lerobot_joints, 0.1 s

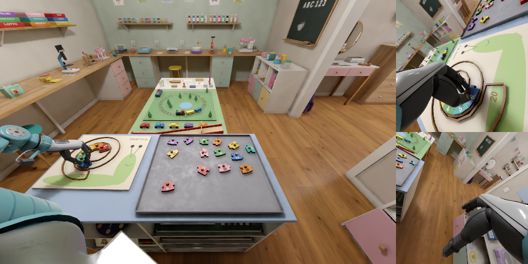R joints 87 122 -43 121 111 -78 8, 311 -480 352, 0 0 -100, 100 0 0, 96, tips 15 -12 123, 21 106 124, 4 106 125. L joints 111 119 -117 76 126 -53 -68, 244 679 42, -2 -2 -100, -99 16 1, 11, tips 14 -32 124, 24 -58 125, 6 -58 125. Torso joints 227. Base. Head 29 41. Camera 176 42 529, 66 37 -65, 49 -87 0
{"right_j1.pos": 87.5, "right_j2.pos": 121.9, "right_j3.pos": -43.3, "right_j4.pos": 121.4, "right_j5.pos": 111.3, "right_j6.pos": -77.9, "right_j7.pos": 7.8, "right_grip.pos": 100, "right_thumb_x.pos": 15.0, "right_thumb_y.pos": -12.0, "right_thumb_z.pos": 123.1, "right_index_x.pos": 21.2, "right_index_y.pos": 105.6, "right_index_z.pos": 124.2, "right_middle_x.pos": 4.0, "right_middle_y.pos": 106.3, "right_middle_z.pos": 125.3, "left_j1.pos": 111.1, "left_j2.pos": 119.2, "left_j3.pos": -117.3, "left_j4.pos": 76.0, "left_j5.pos": 126.1, "left_j6.pos": -52.7, "left_j7.pos": -68.4, "left_grip.pos": 11, "left_thumb_x.pos": 14.3, "left_thumb_y.pos": -32.1, "left_thumb_z.pos": 124.3, "left_index_x.pos": 23.9, "left_index_y.pos": -57.8, "left_index_z.pos": 125.0, "left_middle_x.pos": 6.1, "left_middle_y.pos": -58.2, "left_middle_z.pos": 125.3, "t1.pos": 226.8, "forward.pos": 0.0, "left.pos": 0.0, "turn_left.pos": 0.0, "pan.pos": 29.5, "tilt.pos": 40.7}

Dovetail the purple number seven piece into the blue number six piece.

{"right_j1.pos": 87.5, "right_j2.pos": 121.9, "right_j3.pos": -43.3, "right_j4.pos": 121.4, "right_j5.pos": 111.3, "right_j6.pos": -77.9, "right_j7.pos": 7.8, "right_grip.pos": 100, "right_thumb_x.pos": 15.0, "right_thumb_y.pos": -12.0, "right_thumb_z.pos": 123.1, "right_index_x.pos": 21.2, "right_index_y.pos": 105.6, "right_index_z.pos": 124.3, "right_middle_x.pos": 4.0, "right_middle_y.pos": 106.3, "right_middle_z.pos": 125.3, "left_j1.pos": 108.4, "left_j2.pos": 119.7, "left_j3.pos": -113.4, "left_j4.pos": 79.2, "left_j5.pos": 124.7, "left_j6.pos": -52.9, "left_j7.pos": -65.0, "left_grip.pos": 24, "left_thumb_x.pos": 14.9, "left_thumb_y.pos": -27.2, "left_thumb_z.pos": 124.3, "left_index_x.pos": 24.0, "left_index_y.pos": -65.3, "left_index_z.pos": 125.0, "left_middle_x.pos": 6.0, "left_middle_y.pos": -65.7, "left_middle_z.pos": 125.3, "t1.pos": 226.9, "forward.pos": 0.0, "left.pos": 0.2, "turn_left.pos": 0.0, "pan.pos": 29.4, "tilt.pos": 40.7}
